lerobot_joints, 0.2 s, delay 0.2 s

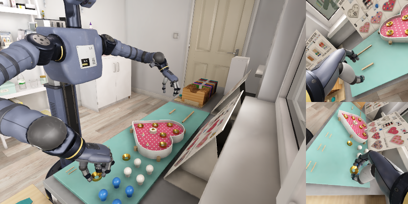R joints 51 71 -59 80 113 -64 -67, 513 -414 76, 0 0 -100, 44 90 0, 24, tips 15 25 125, 24 64 125, 6 63 125, -9 40 60, -21 40 54. L joints 54 61 -56 119 50 -72 45, 521 245 142, 0 0 -100, -99 16 0, 56, tips 15 -11 124, 24 -82 126, 6 -82 125, -10 -40 66, -22 -39 59. Torso joints 648. Base. Camera 804 -716 489, -35 85 -39, 92 40 6
{"right_j1.pos": 51.4, "right_j2.pos": 70.8, "right_j3.pos": -59.3, "right_j4.pos": 80.2, "right_j5.pos": 113.4, "right_j6.pos": -64.3, "right_j7.pos": -67.5, "right_grip.pos": 25, "right_thumb_x.pos": 15.2, "right_thumb_y.pos": 24.7, "right_thumb_z.pos": 124.6, "right_index_x.pos": 24.2, "right_index_y.pos": 64.5, "right_index_z.pos": 125.3, "right_middle_x.pos": 6.4, "right_middle_y.pos": 62.8, "right_middle_z.pos": 125.4, "right_ring_x.pos": -9.5, "right_ring_y.pos": 40.0, "right_ring_z.pos": 60.0, "right_little_x.pos": -20.6, "right_little_y.pos": 39.8, "right_little_z.pos": 54.4, "left_j1.pos": 53.5, "left_j2.pos": 61.1, "left_j3.pos": -56.0, "left_j4.pos": 119.3, "left_j5.pos": 50.3, "left_j6.pos": -72.0, "left_j7.pos": 44.7, "left_grip.pos": 58, "left_thumb_x.pos": 15.4, "left_thumb_y.pos": -11.2, "left_thumb_z.pos": 124.3, "left_index_x.pos": 23.6, "left_index_y.pos": -81.9, "left_index_z.pos": 125.6, "left_middle_x.pos": 6.4, "left_middle_y.pos": -82.4, "left_middle_z.pos": 125.4, "left_ring_x.pos": -10.2, "left_ring_y.pos": -40.4, "left_ring_z.pos": 66.0, "left_little_x.pos": -21.6, "left_little_y.pos": -38.6, "left_little_z.pos": 59.2, "t1.pos": 648.3, "forward.pos": 0.0, "left.pos": 0.0, "turn_left.pos": 0.0}

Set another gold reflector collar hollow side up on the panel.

{"right_j1.pos": 52.7, "right_j2.pos": 71.3, "right_j3.pos": -61.8, "right_j4.pos": 94.3, "right_j5.pos": 98.1, "right_j6.pos": -51.2, "right_j7.pos": -34.2, "right_grip.pos": 10, "right_thumb_x.pos": 16.1, "right_thumb_y.pos": 38.8, "right_thumb_z.pos": 121.3, "right_index_x.pos": 23.2, "right_index_y.pos": 59.1, "right_index_z.pos": 123.8, "right_middle_x.pos": 6.2, "right_middle_y.pos": 56.6, "right_middle_z.pos": 123.1, "right_ring_x.pos": -9.5, "right_ring_y.pos": 41.0, "right_ring_z.pos": 57.3, "right_little_x.pos": -20.6, "right_little_y.pos": 39.7, "right_little_z.pos": 52.7, "left_j1.pos": 53.5, "left_j2.pos": 61.1, "left_j3.pos": -56.0, "left_j4.pos": 119.4, "left_j5.pos": 50.3, "left_j6.pos": -72.0, "left_j7.pos": 44.7, "left_grip.pos": 58, "left_thumb_x.pos": 15.5, "left_thumb_y.pos": -11.3, "left_thumb_z.pos": 124.3, "left_index_x.pos": 24.1, "left_index_y.pos": -81.9, "left_index_z.pos": 125.6, "left_middle_x.pos": 6.3, "left_middle_y.pos": -81.8, "left_middle_z.pos": 125.3, "left_ring_x.pos": -10.2, "left_ring_y.pos": -40.6, "left_ring_z.pos": 65.9, "left_little_x.pos": -21.0, "left_little_y.pos": -38.7, "left_little_z.pos": 59.4, "t1.pos": 648.3, "forward.pos": 0.0, "left.pos": 0.0, "turn_left.pos": 0.0}
